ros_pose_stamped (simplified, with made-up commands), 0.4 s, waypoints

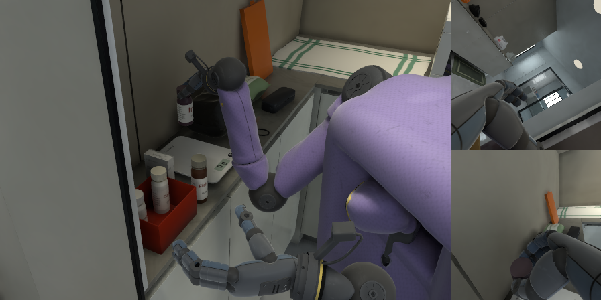R 376 -558 237, 61 -45 -65, -59 -81 0, 28, tips 17 18 105, 26 62 106, 7 62 106. L 465 -8 285, 39 -90 17, -92 -38 11, 83, tips 17 11 104, 26 -92 107, 7 -92 107. Camera 576 372 666, -26 -80 -54, -95 31 1
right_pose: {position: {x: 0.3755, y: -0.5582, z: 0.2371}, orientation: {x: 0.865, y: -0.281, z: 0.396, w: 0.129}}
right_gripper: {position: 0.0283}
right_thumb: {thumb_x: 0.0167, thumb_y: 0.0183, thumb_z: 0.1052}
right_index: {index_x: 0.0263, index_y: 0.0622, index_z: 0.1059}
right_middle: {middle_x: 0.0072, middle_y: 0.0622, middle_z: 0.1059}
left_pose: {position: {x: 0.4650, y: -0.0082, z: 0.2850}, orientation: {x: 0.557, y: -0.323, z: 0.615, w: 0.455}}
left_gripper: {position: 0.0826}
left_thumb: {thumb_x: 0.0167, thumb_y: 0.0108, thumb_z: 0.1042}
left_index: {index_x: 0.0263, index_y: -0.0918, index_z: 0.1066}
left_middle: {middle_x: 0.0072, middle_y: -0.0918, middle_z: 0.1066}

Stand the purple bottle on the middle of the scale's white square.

right_pose: {position: {x: 0.3600, y: -0.5922, z: 0.1602}, orientation: {x: 0.856, y: -0.304, z: 0.392, w: 0.142}}
right_gripper: {position: 0.0138}
right_thumb: {thumb_x: 0.0188, thumb_y: 0.0373, thumb_z: 0.1001}
right_index: {index_x: 0.0263, index_y: 0.0496, index_z: 0.1021}
right_middle: {middle_x: 0.0072, middle_y: 0.0551, middle_z: 0.1041}
left_pose: {position: {x: 0.4650, y: -0.0081, z: 0.2851}, orientation: {x: 0.556, y: -0.323, z: 0.616, w: 0.455}}
